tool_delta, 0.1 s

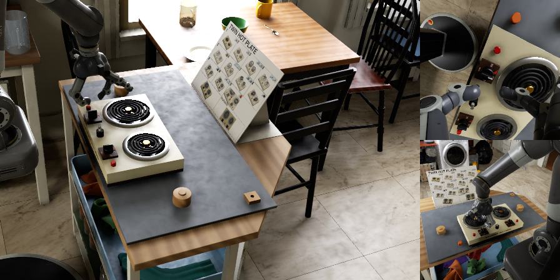R -302 1043 1586, 5 100 -2, 72 -2 70, 31, tips 0 -28 158, 30 123 159, 0 26 160, -30 124 157. Base. Camera 2050, 5 59 80, 100 -8 0

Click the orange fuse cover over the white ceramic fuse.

R545521506500498512500t500500500i500503497m500500500r500500500
